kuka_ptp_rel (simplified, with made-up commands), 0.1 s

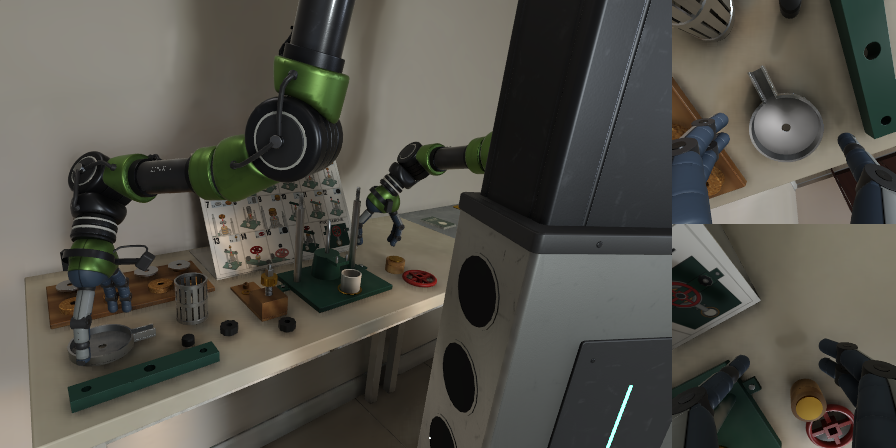R joints -19 18 59 42 -65 86, 558 10 877, 14 1 -99, 10 -100 0, 76, tips 0 -47 146, 12 46 147, -12 46 147. L joints 62 3 76 -35 -98 -63, 194 564 859, 1 -1 -100, -100 4 -1, 120, tips 0 69 146, 12 -68 146, -12 -68 146. Torso joints 816. Base. Camera -403 313 1242, 93 -18 -31, -17 -98 8

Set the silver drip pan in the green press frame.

R: GRIP(76.2)
L: PTP_REL {A1 0.01, A2 0.03, A3 -0.05, A4 0.00, A5 0.01, A6 0.00}
L: GRIP(119.8)
